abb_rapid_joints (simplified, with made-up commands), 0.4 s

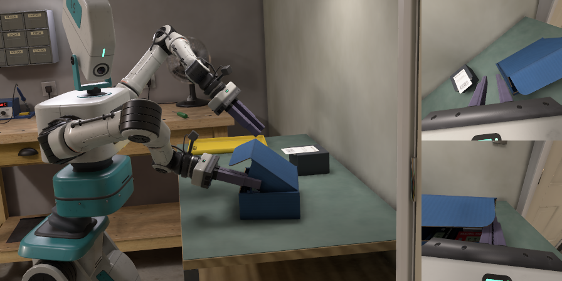R joints 109 32 -129 133 12 -91 128, 544 -151 99, 96 -5 -27, -8 -99 -8, 2. L joints 143 29 -126 116 84 -56 65, 541 112 188, 69 -4 -72, -29 -93 -22, 26. Torso joints 276. Base. Camera 625 -1552 548, -14 96 -23, 99 12 -7
T_ROB_R: MoveAbsJ [109.2,31.9,-128.7,133.0,11.7,-90.7,128.0], v10, fine, tool0;
T_ROB_R: g_MoveTo 2.2;
T_ROB_L: MoveAbsJ [143.0,28.6,-126.0,115.9,83.7,-55.7,65.0], v10, fine, tool0;
T_ROB_L: g_MoveTo 26.1;
Set_torso [276.0];
Set_base [0.0,0.0,0.0];

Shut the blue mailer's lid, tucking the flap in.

T_ROB_R: MoveAbsJ [109.3,31.9,-128.5,132.9,12.4,-90.5,127.8], v10, fine, tool0;
T_ROB_R: g_MoveTo 4.0;
T_ROB_L: MoveAbsJ [137.7,22.4,-116.6,93.3,110.7,-69.9,17.4], v300, fine, tool0;
T_ROB_L: g_MoveTo 40.1;
Set_base [0.0,0.1,0.0];
